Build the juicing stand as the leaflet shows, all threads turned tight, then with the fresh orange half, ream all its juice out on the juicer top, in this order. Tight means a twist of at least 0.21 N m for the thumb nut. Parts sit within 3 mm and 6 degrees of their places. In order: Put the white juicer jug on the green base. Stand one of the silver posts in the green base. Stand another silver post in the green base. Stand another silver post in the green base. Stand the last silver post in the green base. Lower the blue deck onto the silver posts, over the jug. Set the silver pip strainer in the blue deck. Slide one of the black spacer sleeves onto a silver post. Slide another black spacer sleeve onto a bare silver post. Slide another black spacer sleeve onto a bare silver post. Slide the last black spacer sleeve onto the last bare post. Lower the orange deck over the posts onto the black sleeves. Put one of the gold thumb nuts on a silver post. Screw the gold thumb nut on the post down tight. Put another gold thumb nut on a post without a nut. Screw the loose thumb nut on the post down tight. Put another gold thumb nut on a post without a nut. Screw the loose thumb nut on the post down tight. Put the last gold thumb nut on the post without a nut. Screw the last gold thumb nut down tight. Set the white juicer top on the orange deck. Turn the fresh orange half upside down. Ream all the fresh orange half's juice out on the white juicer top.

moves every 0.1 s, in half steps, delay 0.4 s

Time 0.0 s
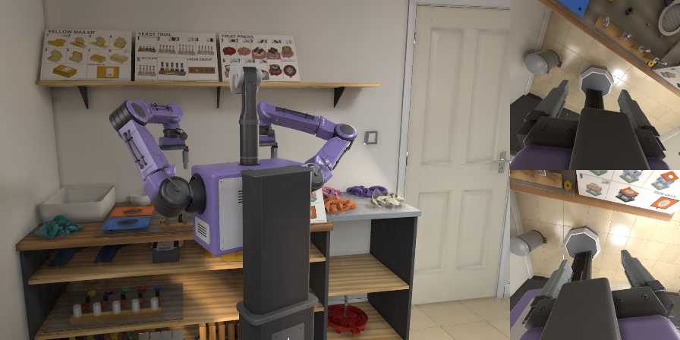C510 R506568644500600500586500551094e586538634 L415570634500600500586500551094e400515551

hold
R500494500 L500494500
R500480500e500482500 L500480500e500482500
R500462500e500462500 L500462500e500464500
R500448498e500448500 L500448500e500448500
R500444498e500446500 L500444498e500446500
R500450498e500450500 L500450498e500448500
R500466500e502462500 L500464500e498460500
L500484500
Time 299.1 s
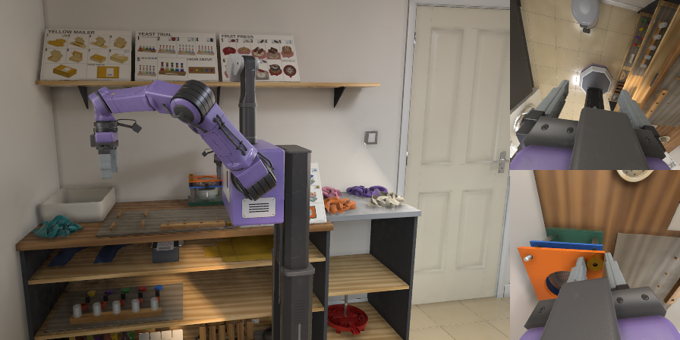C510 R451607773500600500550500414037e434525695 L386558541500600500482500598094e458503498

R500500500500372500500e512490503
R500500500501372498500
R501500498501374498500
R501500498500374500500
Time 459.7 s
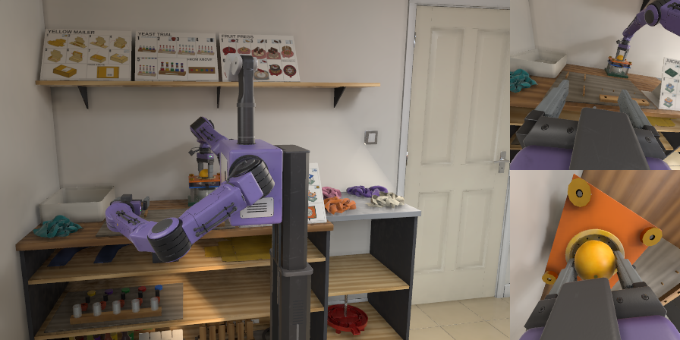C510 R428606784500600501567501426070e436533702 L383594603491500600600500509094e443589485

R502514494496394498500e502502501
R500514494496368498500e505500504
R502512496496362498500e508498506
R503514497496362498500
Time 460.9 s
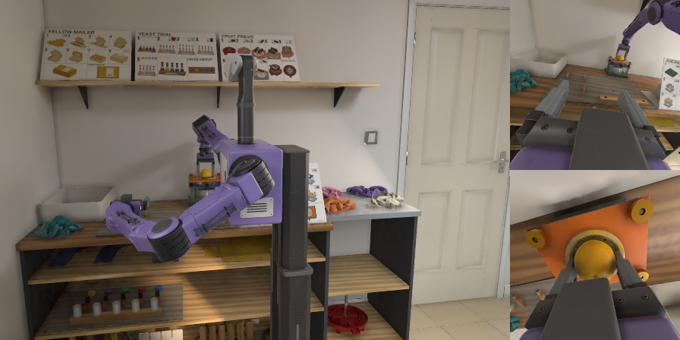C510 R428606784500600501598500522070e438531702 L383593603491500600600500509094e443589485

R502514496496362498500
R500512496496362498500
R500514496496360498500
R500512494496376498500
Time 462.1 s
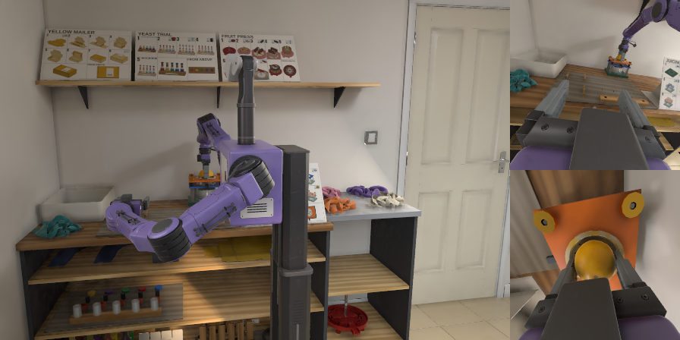C510 R428606784500600502480498598069e443529704 L383593603491500600600500509094e443589485

R500512496497638501500
R499510497497638501500
R499512502497638501500
R499510502497638501500e490520502
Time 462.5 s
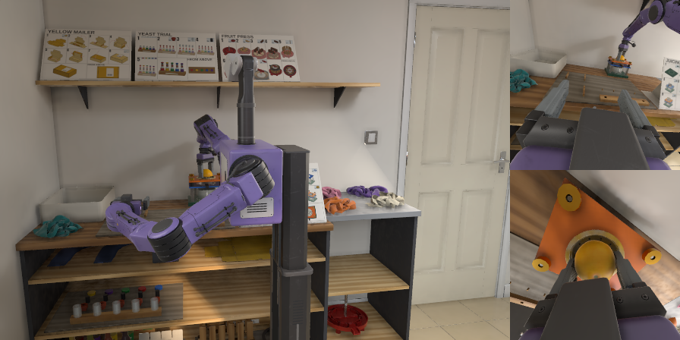C510 R429606784500600501567499574069e440531703 L383593603491500600600500509094e443589485

R498510504499638502500
R498508504499638502500
R498508504499638502500
R498506504500630500500
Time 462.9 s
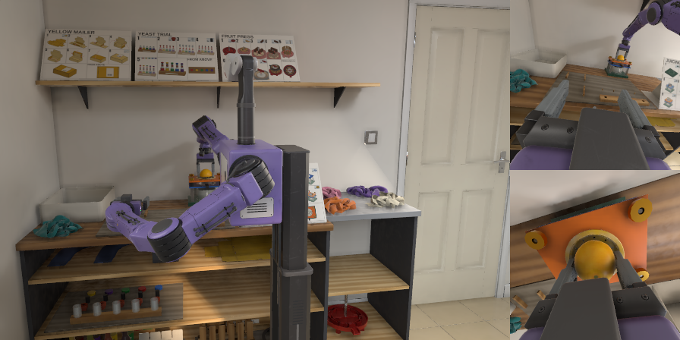C510 R428606784501600501599499510069e438532702 L383593603491500600600500509094e443589485

R500508504500590500500
R501508503500546500500
hold
hold
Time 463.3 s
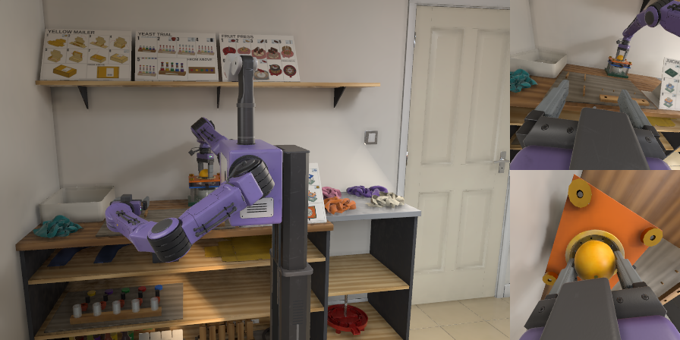C510 R428606784500600500567500426069e437534703 L383593603491500600600500509094e443589485

hold
R500510500
R501510498498510499500
R502512496498548499500
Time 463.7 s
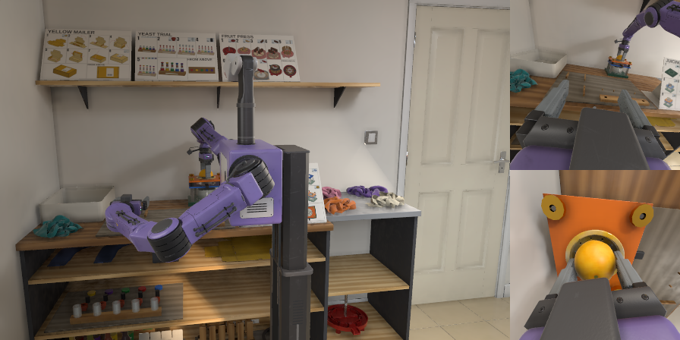C510 R428606784500600500543500410070e436534703 L383593603491500600600500509094e443589485

R502512494498576499500
R504514495500530500500e491502496
R504514495498454499500e494504498
R502514494498392499500e500500500
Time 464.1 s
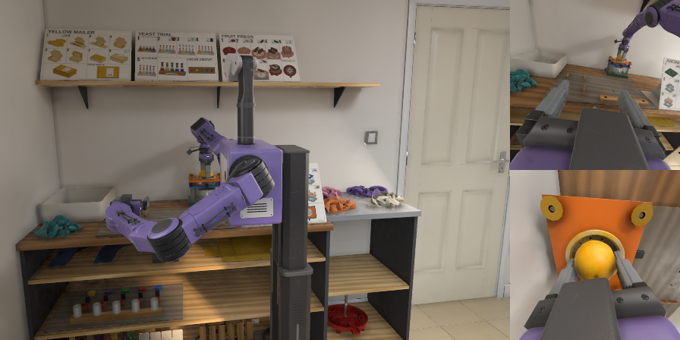C510 R428606784500600500541501409069e436534702 L383593603491500600600500509094e443589485

R502514494496368498500e507500505
R502514494496362498500e508498506
R502514494496362498500
R504514495496362498500
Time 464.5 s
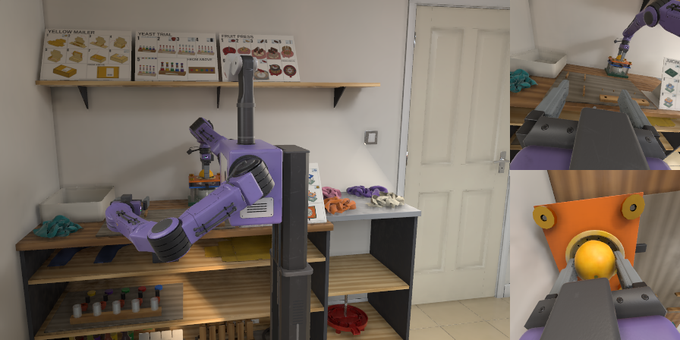C510 R428606784500600502526502403069e435534701 L383593603491500600600500509094e443589485

R502514494496362498500
R502514496497362497500
R502514496497360497500e508500508
R502514496496360498500
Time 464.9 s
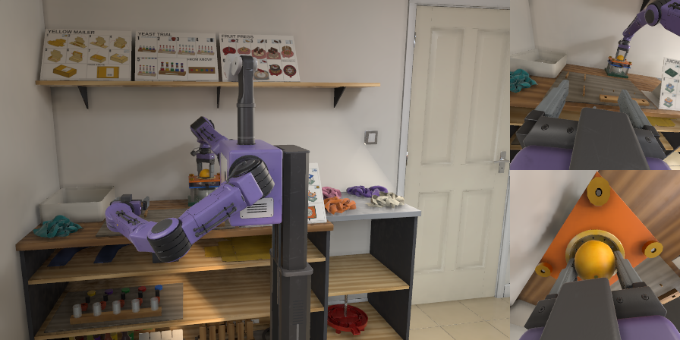C510 R428606784499600502592501461069e436533702 L383593603491500600600500509094e443589485

R502514496496360498500
R501514498496362498500
R501514498496362498500
R500514496496362498500
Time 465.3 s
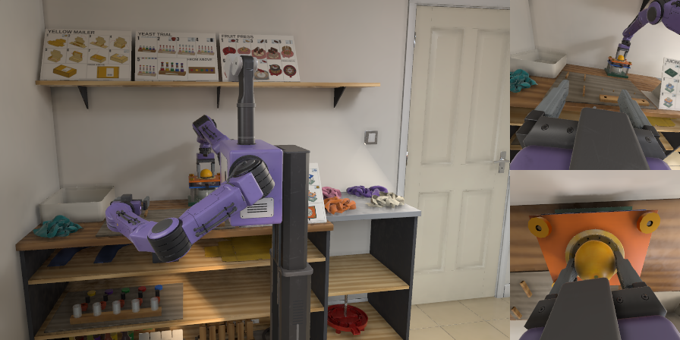C510 R428606784500600501591499542069e438531702 L383593603491500600600500509094e443589485

R500514496496362498500e511498505
R500514494496360498500
R500514494496376498500
R500514494496452498500
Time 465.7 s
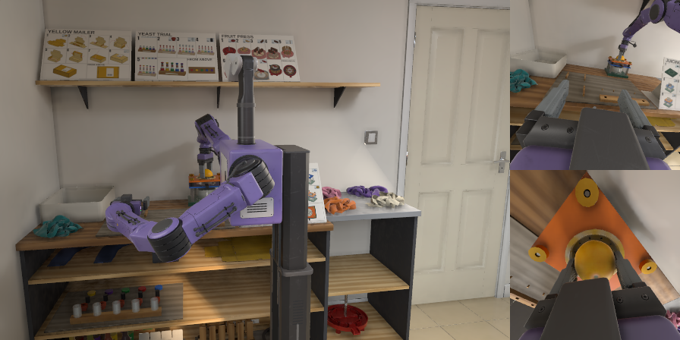C510 R428606784500600501530499595069e441530703 L383593603491500600600500509094e443589485

R502514494498542499500
R503514493497606501500
R502514494497630501500
R500514494496638500500
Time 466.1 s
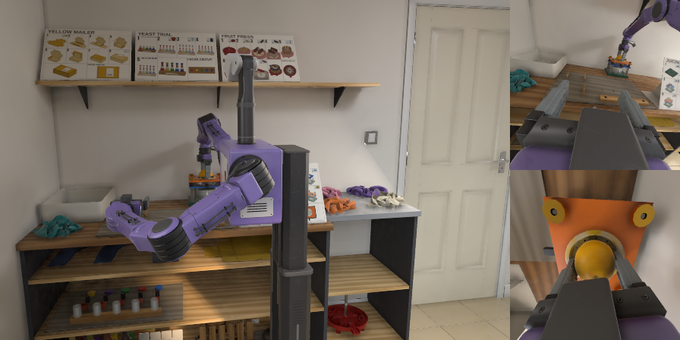C510 R428606784500600502455499589069e443529704 L383594603491500600600500509094e443589485

R500514494496638500500e483518499
R500514494497638501500e480516496
R500512496497638501500e484516498
R500514496497638501500e487516499
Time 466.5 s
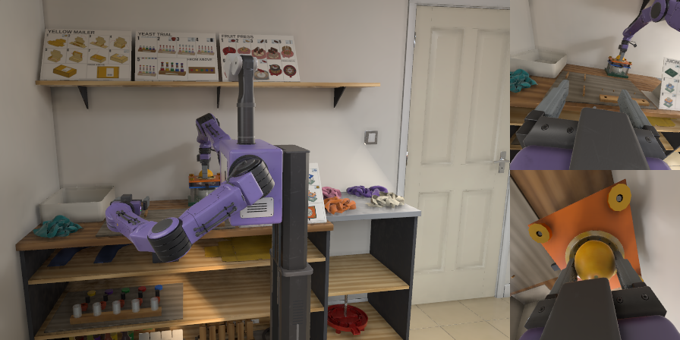C510 R428606784500600502511498599069e442529703 L383593603491500600600500509094e443589485

R499512497497638501500
R499514497497638503500
R500512500498638504500
R499512502497638501500
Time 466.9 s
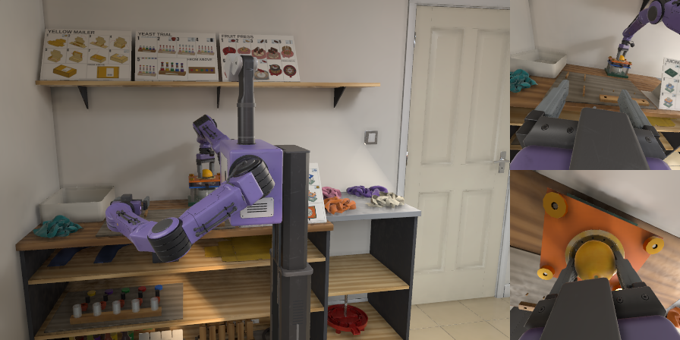C510 R429606784501600501581499558069e439531702 L383593603491500600600500509094e443589485

R499510502497638501500
R498510504498638499500
R498510504499638502500e491514501
R500508504500638500500e489516500
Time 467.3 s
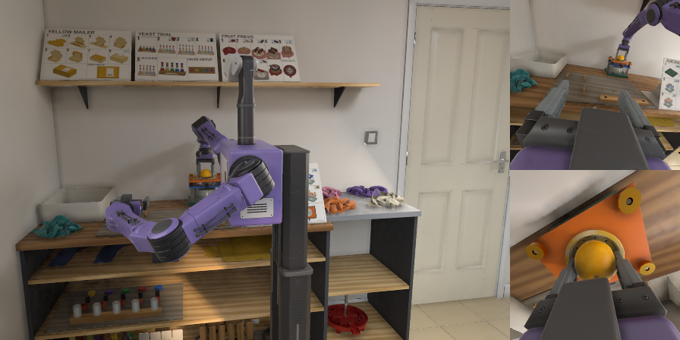C510 R428606784500600501598500480069e437533702 L383593603491500600600500509094e443589485

R500508504500630500500
R500508504500592500500
R501508503500548500500
hold
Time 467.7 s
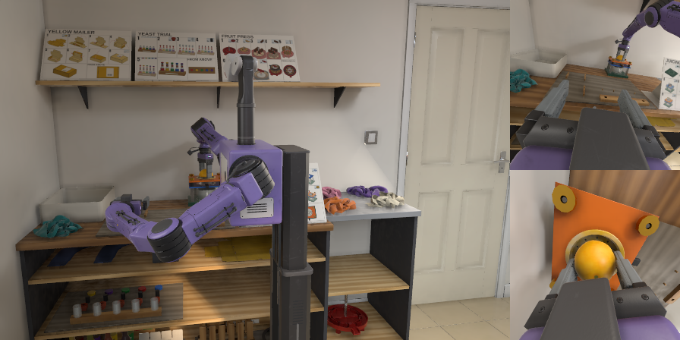C510 R428606784500600500550500414069e437534703 L383593603491500600600500509094e443589485

hold
hold
R501510498
R502512496500492500500
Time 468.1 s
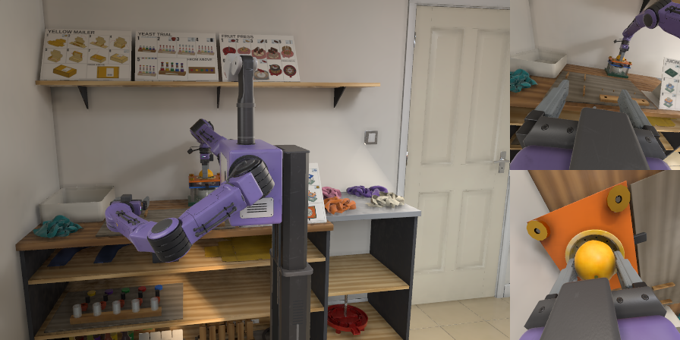C510 R428606784500600500503500400069e436536703 L383593603491500600600500509094e443589485

R502512494500454500500
R502514494498410499500
R500514494498378499500
R501514492496364498500e504498502
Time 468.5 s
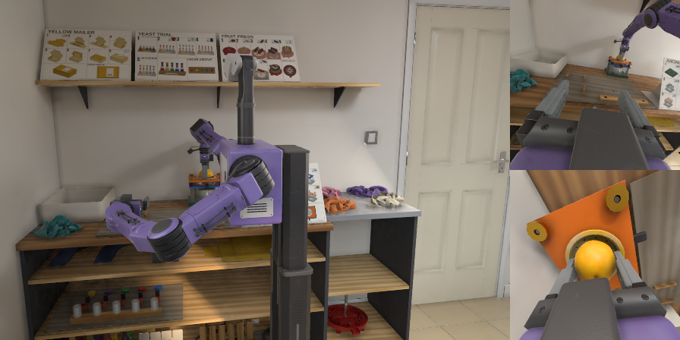C510 R428606784500600500502500400069e436535702 L383593603491500600600500509094e443589485

R503514493496362498500e504498502
R504514495496362498500e505500504
R504514495496362498500
R503514497496360498500
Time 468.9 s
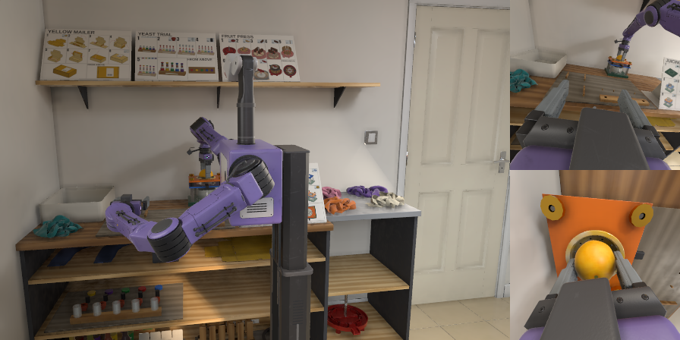C510 R428606784499600501551502414069e436534702 L383593603491500600600500509094e443589485

R502514496497360497500
R502514496497362497500
R502514496496362498500
R502514496496362498500e511498505
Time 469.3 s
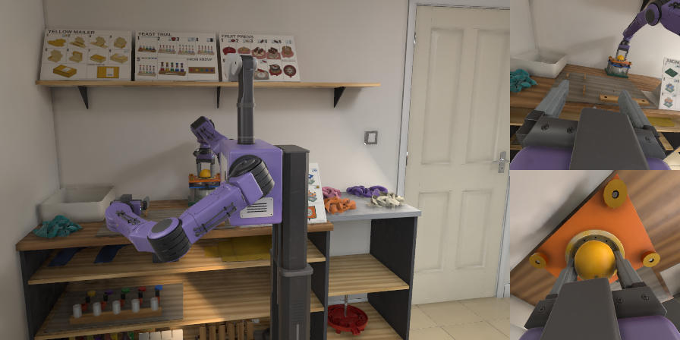C510 R428606783499600501598501481069e436532702 L383593603491500600600500509094e443589485

R500514496496360498500e511498505
R500514496496362498500e511498505
R500514496496360498500e515496506
R500514496496362498500e516496509
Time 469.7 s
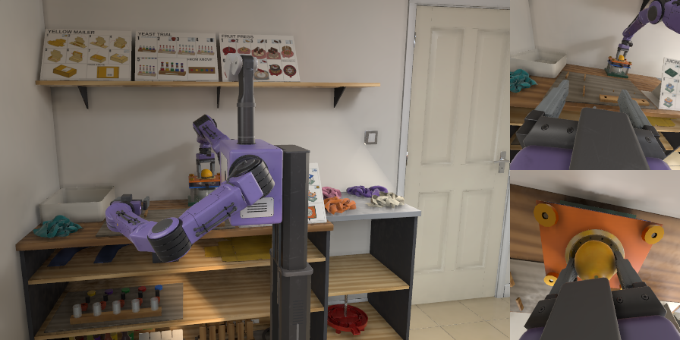C510 R429606784500600501580499560069e439531702 L383593603491500600600500509094e443589485

R500514494496360498500e517494507
R500514494496376498500
R501514492496454500500
R501514492496542500500
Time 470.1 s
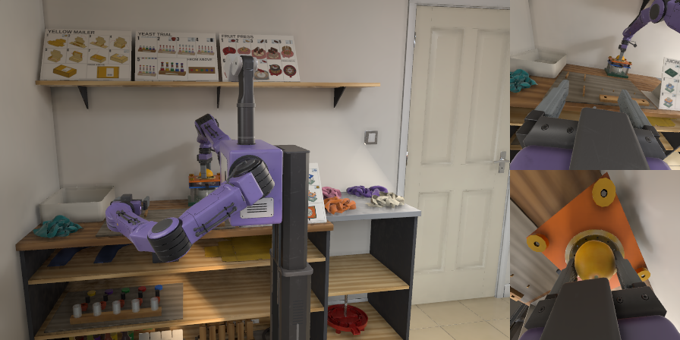C510 R429606784500600502510498600069e441530703 L383593603491500600600500509094e443589485

R501514492496606500500
R501514492496630500500
R501514492496638500500
R501514492496638500500e482516497
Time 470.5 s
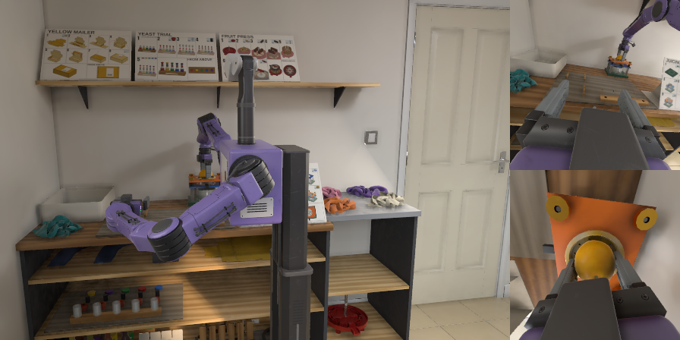C510 R428606784500600502457498590069e443528704 L383593603491500600600500509094e443589485

R501514492496638500500e482518497
R500512494496638500500
R500514494497638501500
R500512494497638501500
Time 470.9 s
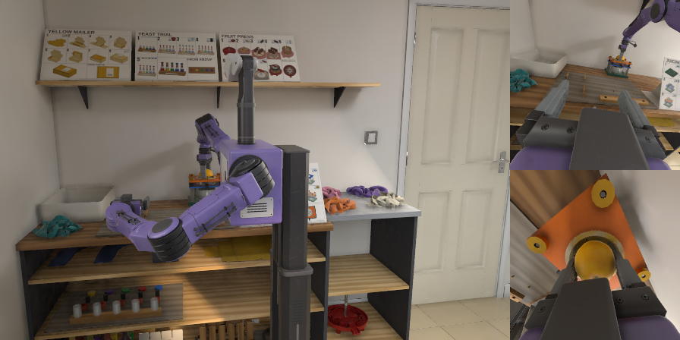C510 R428606784500600502532498595068e441529703 L383593603491500600600500509094e443589485

R500514496497638503500
R500512496497638503500
R500514496497638501500e488514497
R500512496497638501500e486514496
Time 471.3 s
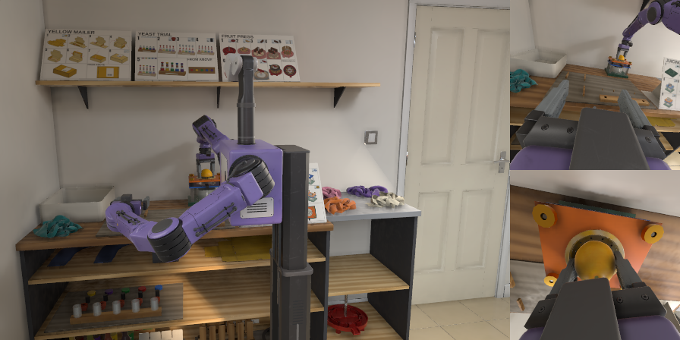C510 R429606784501600501587499550068e438531702 L383593603491500600600500509094e443589485

R502514496497638501500
R502514496497638501500
R502514496497638501500
R502514494497624501500
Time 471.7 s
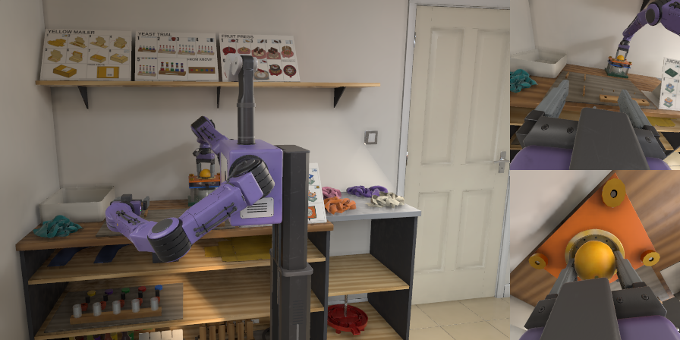C510 R428606783500600501591500459069e437532702 L383593603491500600600500509094e443589485

R504514495497546501500
R502514494496458498500e501504503
R504514495496394498500e503504503
R502514494496368498500
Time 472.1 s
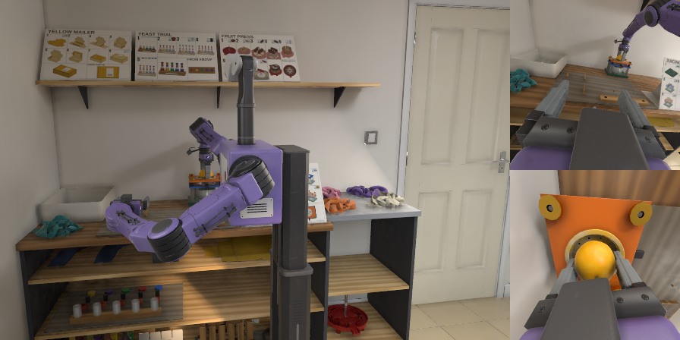C510 R428606784500600501532502405068e435534701 L383593603491500600600500509094e443589485

R502512494496362498500
R502514494496362498500
R502514496496362498500
R502514496496362498500e507500505
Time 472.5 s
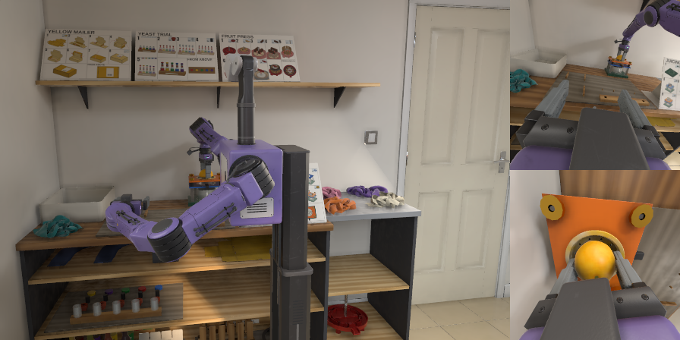C510 R428606784500600501552501414068e435534701 L383593603491500600600500509094e443589485

R502512496496362498500
R501514498496370498500
R500514496496408498500
R499514497498452499500
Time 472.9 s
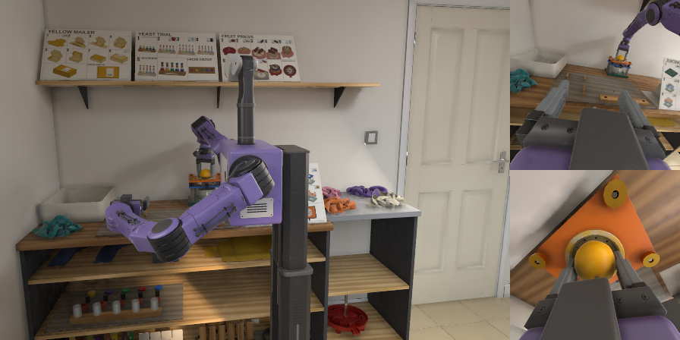C510 R428606783500600501598501481069e437532702 L383593603491500600600500509094e443589485

R500512496
hold
hold
R500514496496450500500
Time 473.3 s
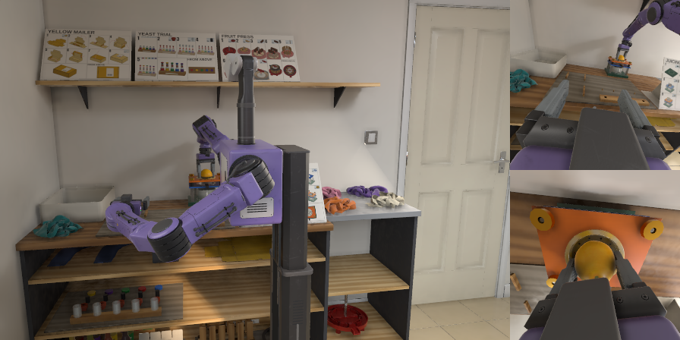C510 R429606784500600501589499547069e438532702 L383593603491500600600500509094e443589485

R500514496496404500500
R499516497496370500500
R500514496496364498500e511498505
R498514495496362498500e509498504
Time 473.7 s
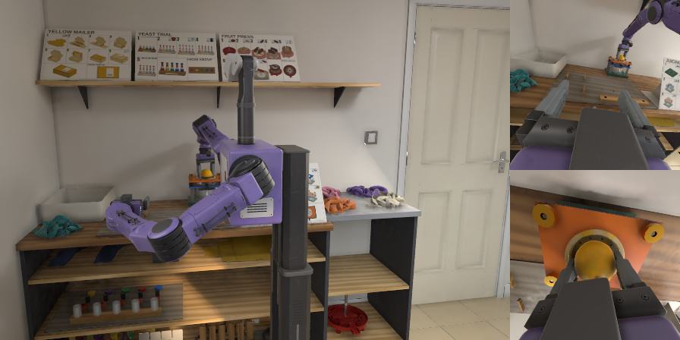C510 R429606784500600501586499550068e438531702 L383593603491500600600500509094e443589485

R498514495496362498500e511498505
R499514493496362498500
R500514494496376498500
R500514494496454500500
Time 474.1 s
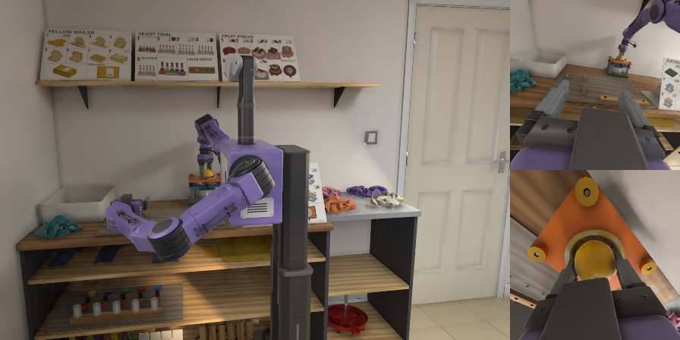C510 R429607784500600502530498595068e440530703 L383593603491500600600500509094e443589485

R501514492496542500500
R501514492496606500500
R501514492496630500500
R503514493496636500500
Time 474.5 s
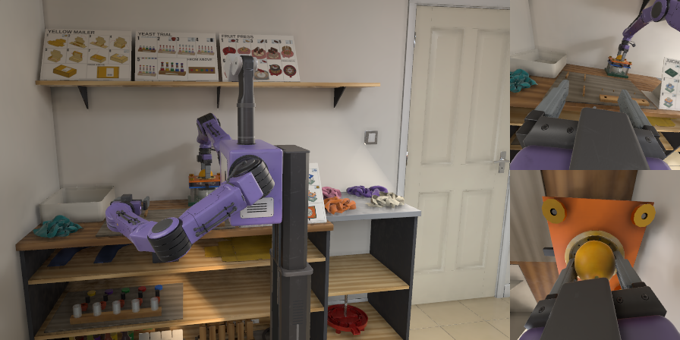C510 R428607784500600502455498589068e443529704 L383593603491500600600500509094e443589485

R501514492496638500500e482516497
R501514492496638500500e482518497
R500512494496638500500e486516496
R499514493497638501500e487514499
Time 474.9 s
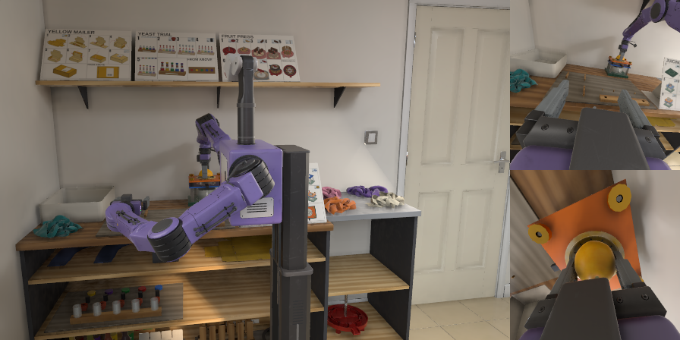C510 R428607784500600502511498599068e441529703 L383593603491500600600500509094e443589485

R500512496497638501500e489512500
R500514496497638501500e489514500
R500512496497638503500
R499514497497638501500
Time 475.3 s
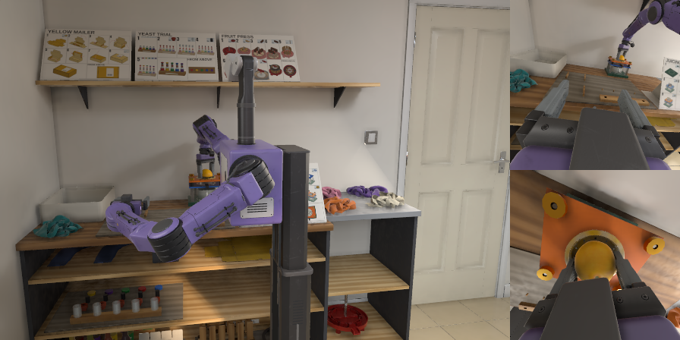C510 R429607784500600501575499566068e438531702 L383593603491500600600500509094e443589485

R500512496497638501500
R501514498497638501500
R502512496499638502500
R502514496499638502500e487512499
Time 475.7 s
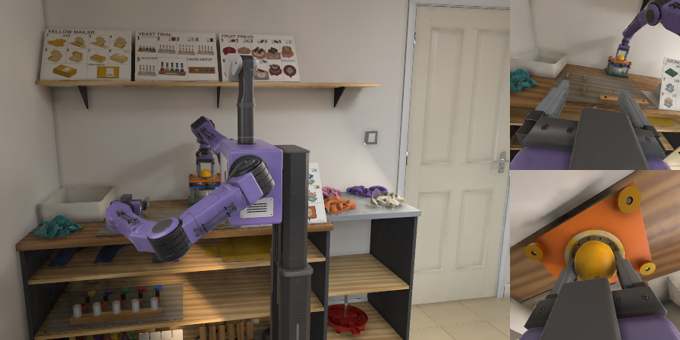C510 R428607783500600501598500479069e436533702 L383594603491500600600500509094e443589485

R502514496499622502500
R504514495497546501500
R504512495497458501500
R504512495498394499500
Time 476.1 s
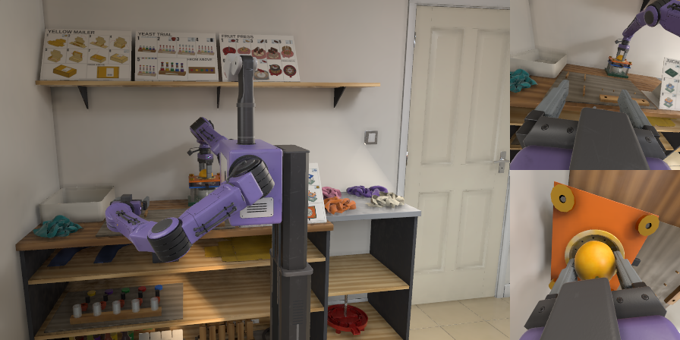C510 R428607784500600501550500414068e436534702 L383593603491500600600500509094e443589485

R502512494498368499500e505498504
R502512494498364499500e504500502
R502512494498362499500
R502512496498362499500
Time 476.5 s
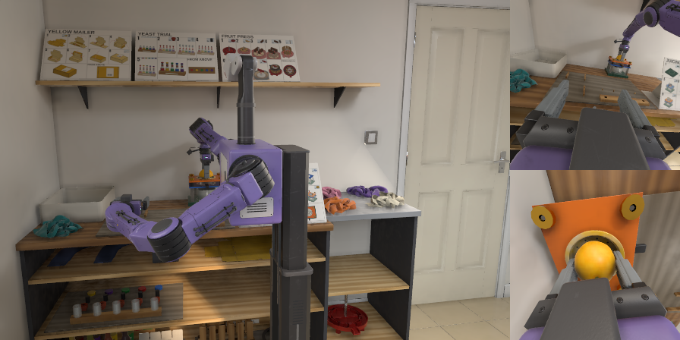C510 R428607784500600501534501406068e435534701 L383594603491500600600500509094e443589485

R503512497497362497500
R502512496496362498500
R501512498496362498500e508500506
R501512498498360499500
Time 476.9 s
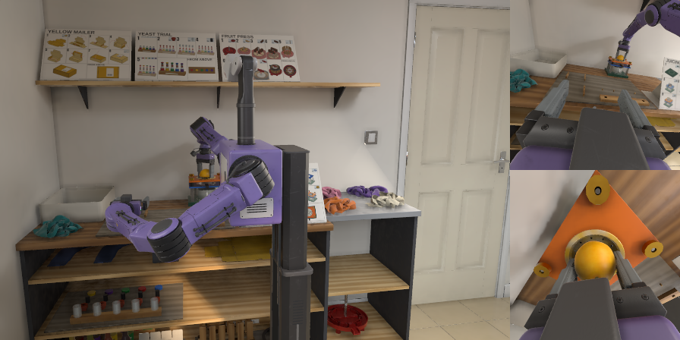C510 R428607783499600501592501461068e436533702 L383594603491500600600500509094e443589485

R499512497498362499500
R499512497498362499500
R499510497496362498500
R501510498496360498500
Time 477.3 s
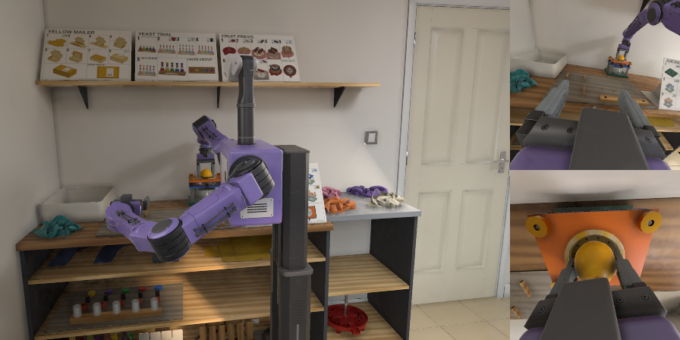C510 R429607783500600501595500532069e438532702 L383593603491500600600500509094e443589485

R498510499496360498500e516500509
R498510499496362498500e514502508
R500508500498378499500e511502509
R500508500498454499500
